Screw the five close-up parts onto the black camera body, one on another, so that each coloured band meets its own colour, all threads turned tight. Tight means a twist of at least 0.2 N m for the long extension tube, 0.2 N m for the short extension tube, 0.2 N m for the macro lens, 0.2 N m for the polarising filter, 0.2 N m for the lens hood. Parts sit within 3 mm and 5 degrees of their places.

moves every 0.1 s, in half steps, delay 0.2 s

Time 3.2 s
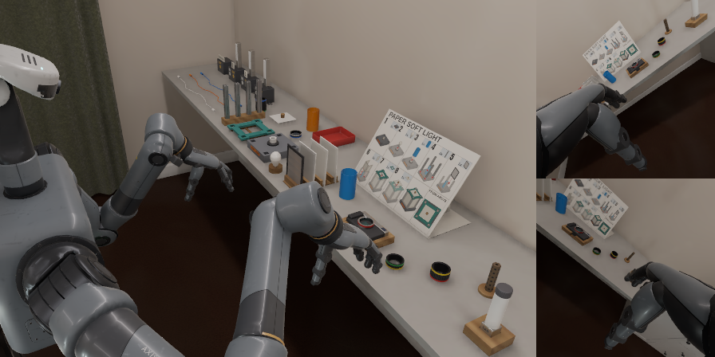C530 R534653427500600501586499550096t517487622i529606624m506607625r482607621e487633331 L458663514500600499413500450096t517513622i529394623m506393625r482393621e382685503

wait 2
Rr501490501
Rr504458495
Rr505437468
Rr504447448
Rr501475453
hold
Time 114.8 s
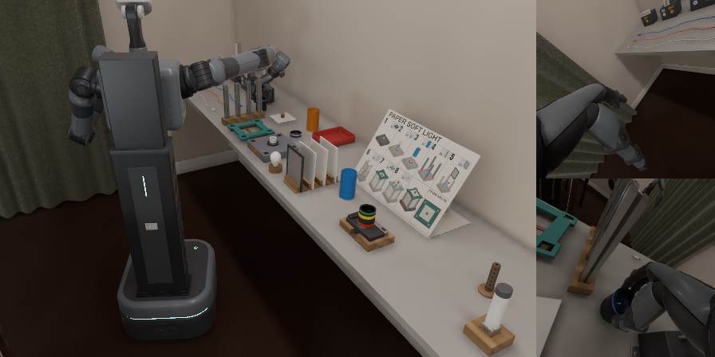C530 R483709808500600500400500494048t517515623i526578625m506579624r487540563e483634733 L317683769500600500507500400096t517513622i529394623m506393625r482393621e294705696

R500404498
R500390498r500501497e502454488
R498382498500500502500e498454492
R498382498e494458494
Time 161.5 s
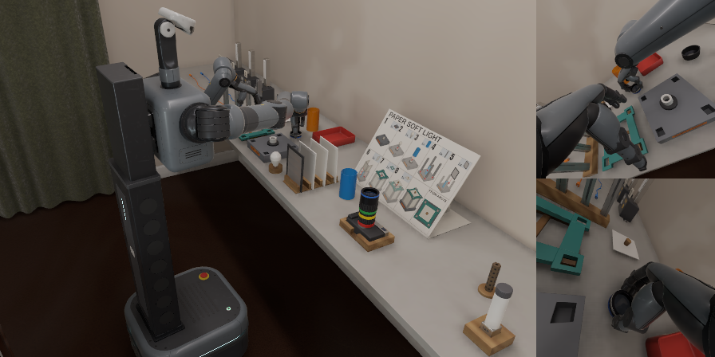C530 R523720732500600500504500600048t517514624i526578625m506578625r487540566e499653624 L473683707500600499417500445096t517513622i529394623m506393625r482393621e398705691

R500490498500492500500t501521496i499489498m500489497r500500497
R500480498500486500500r500500497
R500462496500474500500r500500497
R502446488500464500500r500500497
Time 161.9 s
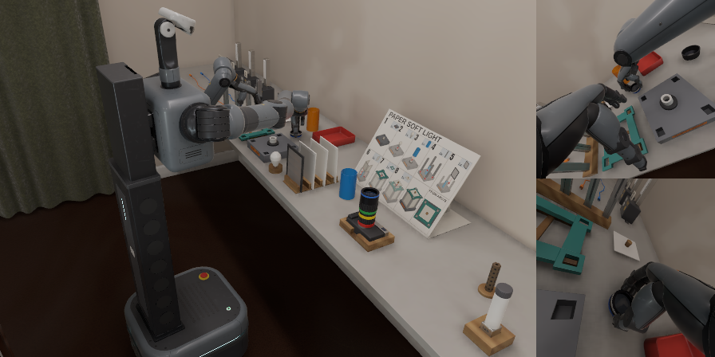C530 R523718732500600500498500600045t516515623i526577625m506578625r487540562e499652624 L473683707500600499417500445096t517513622i529394623m506393625r482393621e398705691

R505430472500452502500
R510424452500444502500t503521496r500501497
R516424435500442502500e543466465
R521432421498444502500e545468458
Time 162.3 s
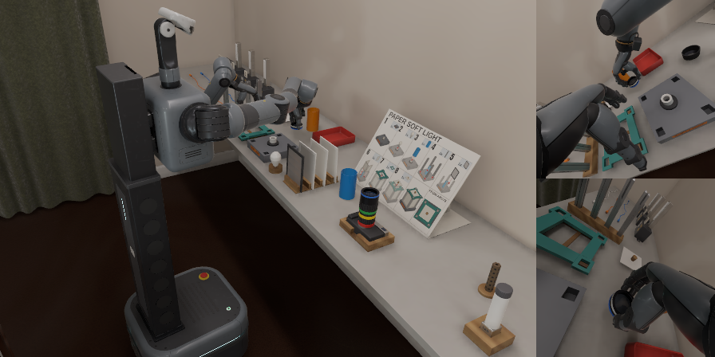C530 R524706728500600500469500595045t516515623i526577625m506578625r487540560e501648624 L473683707500600499417500445096t517513622i529394623m506393625r482393621e398705691

R523438411498448502500r500501499e548478452 Le498498498
R523442407500450502500e546482446
R525450401498454500500
R528454395498456500500
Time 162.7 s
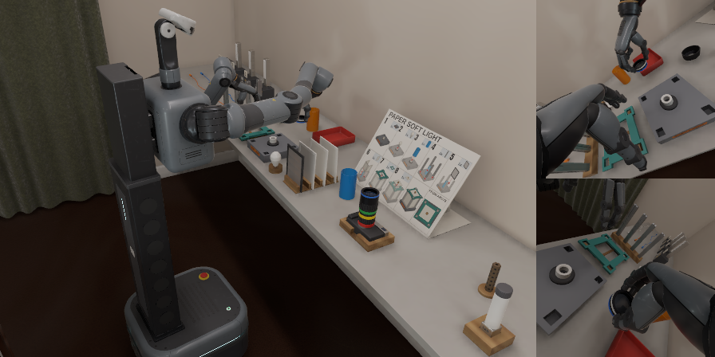C530 R529692710500600501434500575045t517515623i526577625m506578625r487542557e511642614 L474682707500600499417500445096t517513622i529394623m506393625r482393621e399705691

R528458395498460502500
R530462393498464502500
R530464389498468502500e530488431
R530464387498472502500
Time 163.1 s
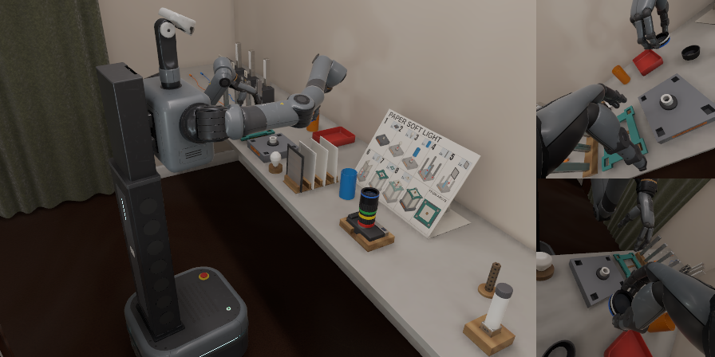C530 R535682688501600501413500550045t517515623i526577625m506578625r487542557e521640601 L473683707500600499417500445096t517513622i529394623m506393625r482393621e399705691

R530468387496474500500
R530472387496476500500
R530474387498480502500e513490424
R532474385498484502500e509488422
